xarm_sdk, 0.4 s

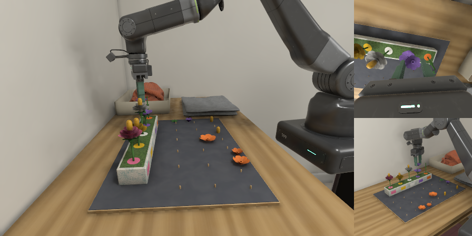R 701 -171 158, 0 0 -100, 13 -99 0, 42. Camera 673 522 309, -14 -94 -33, -99 16 -3
arm.set_servo_cartesian([700.6, -170.8, 158.0, 179.8, 0.0, 7.4])
arm.set_gripper_position(324)

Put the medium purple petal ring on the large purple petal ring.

arm.set_servo_cartesian([692.5, -156.3, 157.5, 179.8, 0.0, -4.8])
arm.set_gripper_position(321)
